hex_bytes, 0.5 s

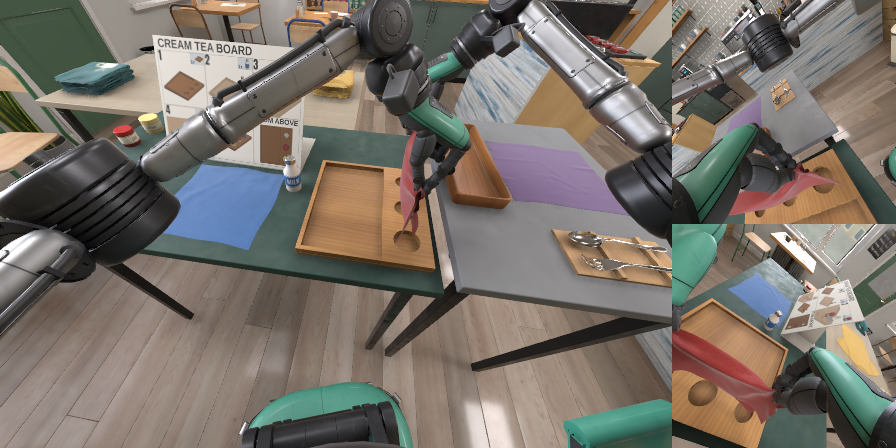R 178 243 484, 5 100 -1, -97 5 22, 0, tips 17 40 126, 24 51 126, 8 50 127, -10 43 56, -22 42 51. L 158 242 290, 5 100 -2, -100 5 6, 0, tips 15 -38 126, 25 -48 125, 8 -48 126, -10 -43 56, -22 -42 51. Base. Camera 420, 2 77 63, 100 -3 0

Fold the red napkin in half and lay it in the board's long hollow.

800800800800800800FFF8008008008008008008008008008008008008008008008037FC7F9800800800FFF800800800800800800800800800800800800800800800800800800
